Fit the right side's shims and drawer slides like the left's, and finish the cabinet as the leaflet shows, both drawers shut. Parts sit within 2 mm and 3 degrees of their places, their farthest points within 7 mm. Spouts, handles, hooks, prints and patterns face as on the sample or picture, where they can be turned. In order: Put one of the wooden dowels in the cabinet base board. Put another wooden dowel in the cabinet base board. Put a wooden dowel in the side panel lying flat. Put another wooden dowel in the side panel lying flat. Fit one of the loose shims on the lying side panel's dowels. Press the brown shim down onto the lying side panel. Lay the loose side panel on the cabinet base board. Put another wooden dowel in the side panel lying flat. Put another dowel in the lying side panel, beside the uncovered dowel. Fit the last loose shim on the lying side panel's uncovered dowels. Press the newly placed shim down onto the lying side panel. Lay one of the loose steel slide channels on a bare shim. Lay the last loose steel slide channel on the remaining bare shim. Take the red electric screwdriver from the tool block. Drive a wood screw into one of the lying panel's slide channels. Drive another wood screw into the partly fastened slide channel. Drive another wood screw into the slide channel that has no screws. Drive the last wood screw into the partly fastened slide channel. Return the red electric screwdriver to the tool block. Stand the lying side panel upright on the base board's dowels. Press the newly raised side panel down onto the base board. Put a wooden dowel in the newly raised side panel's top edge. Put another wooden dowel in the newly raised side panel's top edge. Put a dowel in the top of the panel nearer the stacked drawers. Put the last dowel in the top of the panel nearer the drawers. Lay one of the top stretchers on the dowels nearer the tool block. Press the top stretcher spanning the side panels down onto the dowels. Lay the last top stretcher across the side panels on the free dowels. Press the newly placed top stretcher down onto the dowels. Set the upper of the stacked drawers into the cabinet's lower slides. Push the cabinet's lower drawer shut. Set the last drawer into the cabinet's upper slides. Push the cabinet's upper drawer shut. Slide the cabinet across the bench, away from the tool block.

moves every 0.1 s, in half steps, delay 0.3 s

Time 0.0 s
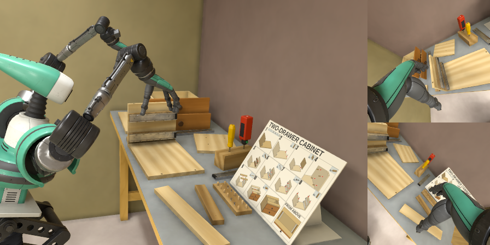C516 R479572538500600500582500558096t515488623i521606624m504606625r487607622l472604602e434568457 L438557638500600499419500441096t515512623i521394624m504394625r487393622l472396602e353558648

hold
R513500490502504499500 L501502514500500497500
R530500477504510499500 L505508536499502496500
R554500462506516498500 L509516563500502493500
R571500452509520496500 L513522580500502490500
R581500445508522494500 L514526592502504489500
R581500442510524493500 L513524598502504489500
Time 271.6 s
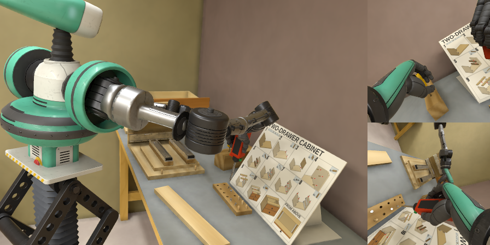C516 R553604546516591539428484568036t514519624i520569625m504570625r487570622l471565609e514559449 L542610597559581500422557476012t516467625i524439625m507440625r490460566l479461560e411580610

R506506501500500503500
R513514500499498508500e510502520
R517520502498498511500e510510527
R518518501500500510500e509514526
R514518502499500508500e508512524
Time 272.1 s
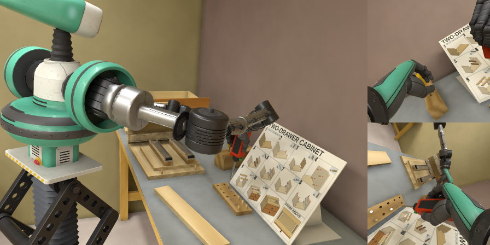C516 R554605546515591539428483567036t514519624i520569625m504570625r487570622l471565609e515560451 L542610597559581500422557476012t516467625i524439625m507440625r490460566l479461560e411580610

R510514500500500507500
R506506501
R502502499498500501500
hold
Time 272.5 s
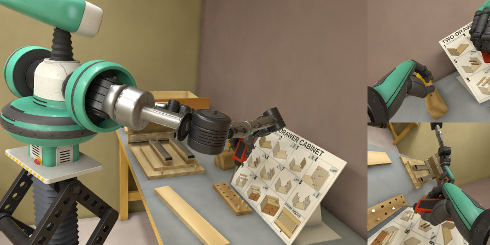C516 R557609547508592539429478567036t514519624i520569625m504570625r487570622l471565609e516562456 L542610597559581500422557476012t516467625i524439625m507440625r490460566l479461560e411580610

hold
R498500501
R498502501
R498502501
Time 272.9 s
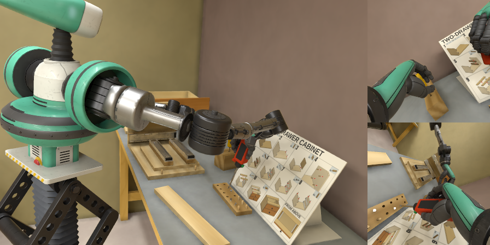C516 R558610547506592538429477567036t514519624i520569625m504570625r487570622l471565609e517563457 L542610597559581500422557476012t516467625i524439625m507440625r490460566l479461560e411580610

hold
hold
hold
R498500501
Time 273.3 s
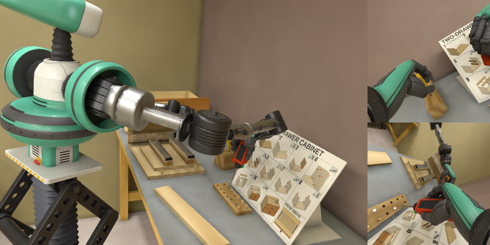C516 R558611547507592538429477567036t514519624i520569625m504570625r487570622l471565609e517563457 L542610597559581500422557476012t516467625i524439625m507440625r490460566l479461560e411580610

R498502501
R497504500
R497504500
R497504500
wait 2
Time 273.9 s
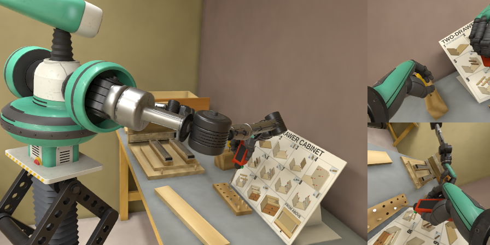C516 R557612547506592538429477567036t515519624i520569625m504570625r487570622l471565609e517563457 L542610597559581500422557476012t516467625i524439625m507440625r490460566l479461560e411580610

hold
hold
R498500501
hold
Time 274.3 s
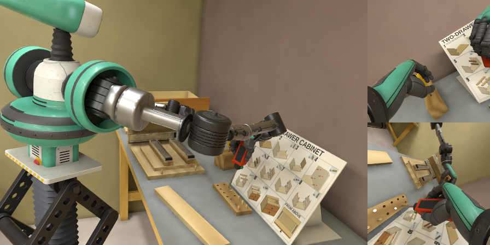C516 R557612547507592538429477567036t515519624i520569625m504570625r487570622l471565609e517563457 L542610597559581500422557476012t516467625i524439625m507440625r490460566l479461560e411580610

hold
R497502500
hold
hold
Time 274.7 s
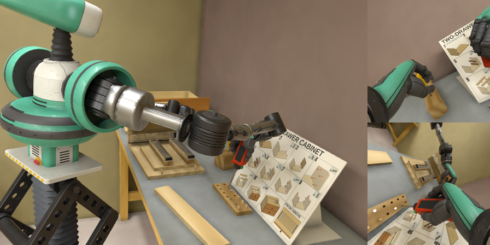C516 R557612547507592538429477567036t515519624i520569625m504570625r487570622l471565609e517563457 L542610597559581500422557476012t516467625i524439625m507440625r490460566l479461560e411580610

hold
R498504501
hold
R498506501
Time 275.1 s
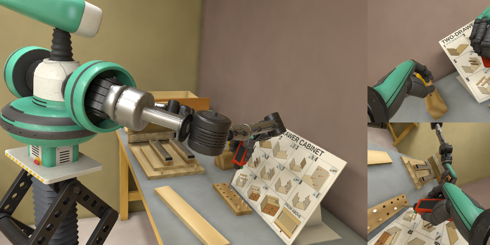C516 R557612547507592538429477567036t514519624i520569625m504570625r487570622l471565609e517563457 L542610597559581500422557476012t516467625i524439625m507440625r490460566l479461560e411580610

hold
hold
hold
hold
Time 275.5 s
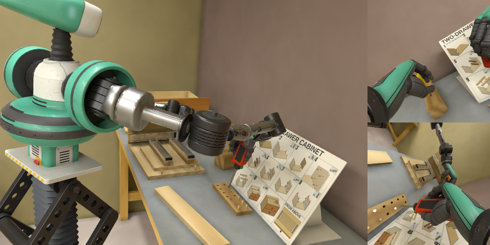C516 R557612547507592539429477567036t514519624i520569625m504570625r487570622l471565609e517563457 L542610597559581500422557476012t516467625i524439625m507440625r490460566l479461560e411580610

R500500500
R502496499
R503492500t503545482i501476492l502499500
R503488500
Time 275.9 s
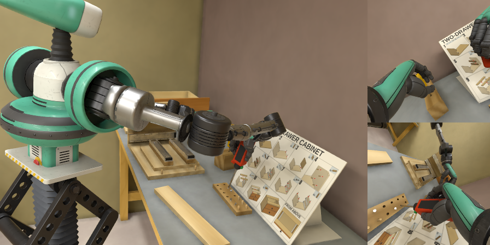C516 R557612547507592538429477567036t514519624i520569625m504570625r487570622l471565609e517563457 L542610597559581500422557476012t516467625i524439625m507440625r490460566l479461560e411580610

R503482498
R502478496
R502476499
R500476500
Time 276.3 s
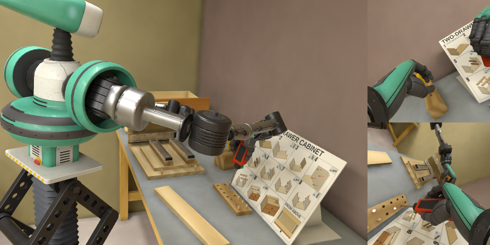C516 R558611547506592538429477567036t515519625i523569625m504570625r487570622l472565609e517563457 L542610597559581500422557476012t516467625i524439625m507440625r490460566l479461560e411580610

R500476500
R500476500
R500482500
hold
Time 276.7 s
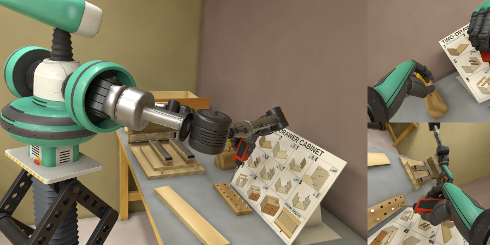C516 R558607547507592538429477567036t515519625i523569625m504570625r487570622l472565609e517562457 L542610597559581500422557476012t516467625i524439625m507440625r490460566l479461560e411580610

hold
hold
R497482500500498500500 L476504508502494503500
R497464500500496497500 L449510515503490508500
R495440504500492497500 L424516525506486511500e444508535
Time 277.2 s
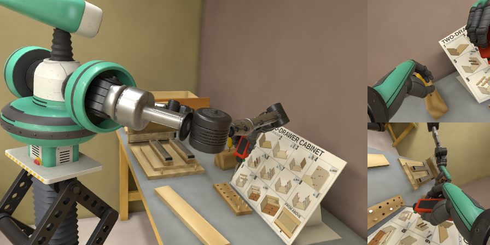C516 R558605547507592538429477567036t515519625i523569625m504570625r487570622l472565609e517562457 L542610597559581500422557476012t516467625i524439625m507440625r490460566l479461560e411580610

R488430511499488496500 L410518530507484512500e436504538
R467436537498484494500 L402522533508482514500e432504536
R441452561497482492500e511488532 L401522534506480515500e433502530
R424470579498482491500e510492537 L401522534505480516500e435500526
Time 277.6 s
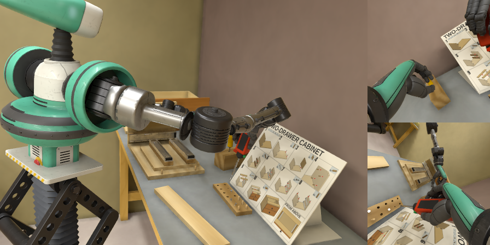C516 R558597547506592538426478564036t515519625i523569625m504570625r487570622l472565609e518560458 L531612601554584507421554471012t516467625i524439625m507440625r490460566l479461560e401581616

R419482583500482493500e511498542 L401522534505480516500e435496523
R417492582501482494500e509506548 L401524534505482516500e436496521
R419494583501484494500e508506554 L402524533505482516500e436494515
R418496581500484493500e507504560 L402524533503480518500e438492514
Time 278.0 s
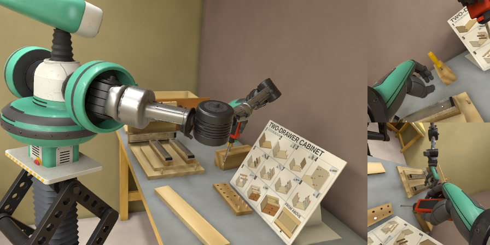C516 R544589562506593537417484553036t515519625i523569625m504570625r487570622l472565609e520558465 L508618610542589519420546461012t516467625i524439625m507440625r490460566l479461560e387582622

R418496581500484493500e506502565 L402524533503480518500e438490511
R418498581501484494500e503502570 L401524534503480518500e437490509
R419496583501484494500e499500576 L402522536503482518500
R418498581501484494500e494500579 L402524536502482519500
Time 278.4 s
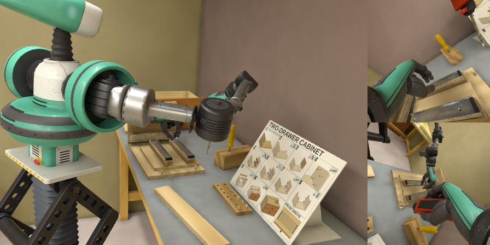C516 R529588577506593537411488544036t515519625i523569625m504570625r487570622l472565609e522559478 L490622616531592525421540453012t516467625i524439625m507440625r490460566l479461560e374580625

R418496581502482493500e489498583 L402524536500480517500
R418496581502482493500t504545482i497476492m500487495r500493498e483498585 L402522536500480517500
R418496581502484493500e479494588 L404524535500480517500
R418496581501484494500e471492589 L404522535500482517500
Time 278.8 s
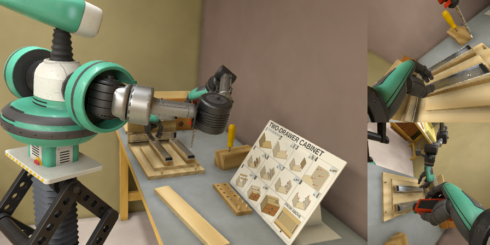C516 R513588595506593537406492534036t515519625i523569625m504570625r487570622l472565609e520559494 L469627623516594530424531443012t516467625i524439625m507440625r490460566l479461560e360577625

R418496581502484493500e464490592 L408522534499482516500
R418498581502484493500e455490591 L420518530498484514500
R418496581502484493500e447484589 L438514524498486511500
R420498580502484493500 L464508512500492507500
